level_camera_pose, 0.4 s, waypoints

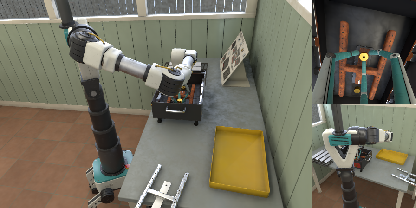R 75 817 1201, 0 100 0, -84 0 54, 34, tips 0 -23 200, 20 12 200, -20 12 200. Base. Camera 908, -5 57 82, 100 9 0
R519704550500600500416500554034t500500500i500500500m500500500 B500500500

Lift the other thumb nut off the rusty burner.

R519704551500600500506500600026t500504500i497498500m505498500
